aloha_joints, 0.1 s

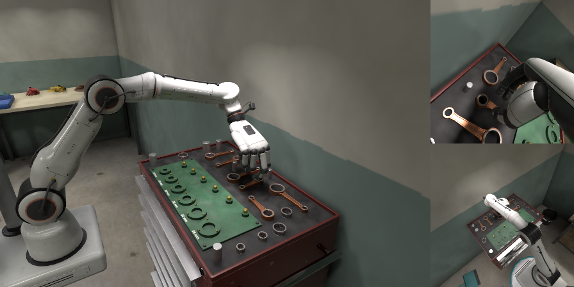R joints 0 32 72 -63 89 66, 725 -130 61, -1 2 -100, 12 -99 -2, 28, tips 21 42 177, 33 91 178, 9 91 178, -14 57 94, -30 55 85. Torso joints 475. Base. Camera 197 -810 562, 44 80 -41, 87 -48 -1
[0.008, 0.556, 1.254, -1.105, 1.553, 1.149, 0.21, 0.021, 0.042, 0.177, 0.033, 0.091, 0.178, 0.009, 0.091, 0.178, -0.014, 0.057, 0.094, -0.030, 0.055, 0.085, 0.475, 0.000, 0.000, 0.000]

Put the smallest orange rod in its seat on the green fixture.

[0.010, 0.547, 1.279, -1.095, 1.527, 1.171, 0.21, 0.022, 0.041, 0.176, 0.034, 0.092, 0.178, 0.009, 0.092, 0.178, -0.014, 0.058, 0.094, -0.029, 0.055, 0.085, 0.475, 0.000, 0.000, -0.001]
